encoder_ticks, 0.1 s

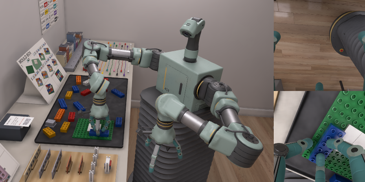R joints 100 30 -107 111 -113 86 -1, 460 -98 48, 4 6 -100, -56 -82 -7, 29, tips 0 -22 147, 18 13 149, -19 13 149. L joints 92 57 -78 129 -124 124 -61, 373 258 132, 0 0 -100, 0 -100 0, 142, tips 0 82 147, 71 -41 147, -71 -41 147. Torso joints 258. Base. Camera 927 828 843, -52 -71 -48, -83 55 8
3182,2386,832,3307,764,3023,2040,29,0,-22,147,18,13,149,-19,13,149,3093,2701,1162,3516,638,3462,1356,142,0,82,147,71,-41,147,-71,-41,147,258,0,0,2048

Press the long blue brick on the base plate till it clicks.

3246,2435,843,3365,800,3050,2061,60,0,-25,147,41,22,152,-42,22,152,3094,2703,1165,3524,640,3464,1361,142,0,82,147,71,-41,147,-71,-41,147,259,0,0,2048
